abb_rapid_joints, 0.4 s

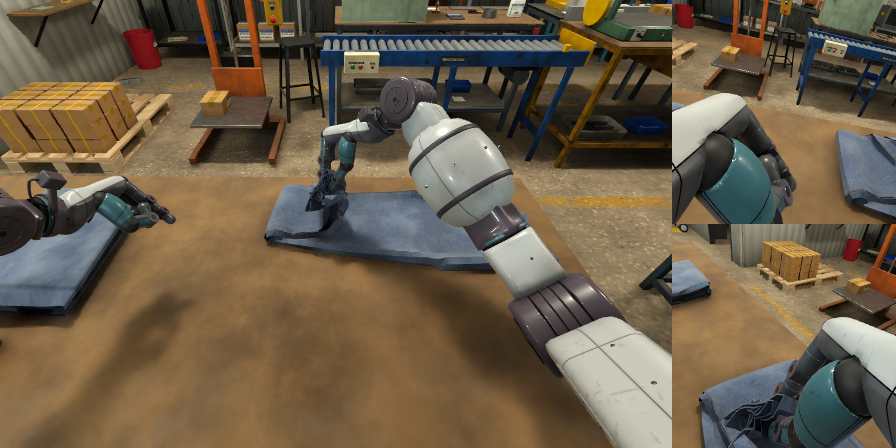R joints 80 16 -33 79 63 -80 5, 847 19 152, -24 31 -92, 79 61 0, 6, tips 19 37 153, 31 62 155, 6 65 156. L joints 43 74 -22 117 64 -39 69, 697 339 160, 20 -65 -73, -95 -30 0, 0, tips 30 -55 100, 26 -60 154, 9 -54 93. Torso joints 433. Base. Head 0 43. Camera 221 0 592, 73 0 -68, 0 -100 0
T_ROB_R: MoveAbsJ [80.2,16.4,-33.4,79.0,63.0,-79.7,5.0], vmax, fine, tool0;
T_ROB_R: g_MoveTo 6.0;
T_ROB_R: Set_thumb [19.1,37.3,153.3];
T_ROB_R: Set_index [30.6,62.0,154.8];
T_ROB_R: Set_middle [6.1,65.3,156.0];
T_ROB_L: MoveAbsJ [43.3,74.1,-22.1,117.2,64.1,-38.5,69.0], vmax, fine, tool0;
T_ROB_L: g_MoveTo 0.0;
T_ROB_L: Set_thumb [30.2,-54.5,99.8];
T_ROB_L: Set_index [25.8,-59.6,153.6];
T_ROB_L: Set_middle [8.5,-54.2,92.9];
Set_torso [432.9];
Set_base [0.0,0.0,0.0];
Set_head [0.0,43.0];

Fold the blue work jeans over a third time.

T_ROB_R: MoveAbsJ [80.2,15.8,-32.8,78.9,62.5,-79.4,8.4], vmax, fine, tool0;
T_ROB_R: g_MoveTo 0.0;
T_ROB_R: Set_thumb [25.6,77.6,137.4];
T_ROB_R: Set_index [27.7,36.2,141.8];
T_ROB_R: Set_middle [7.3,49.2,147.5];
T_ROB_L: Set_thumb [30.2,-54.7,99.6];
T_ROB_L: Set_index [25.7,-58.9,153.7];
T_ROB_L: Set_middle [8.6,-54.7,93.2];
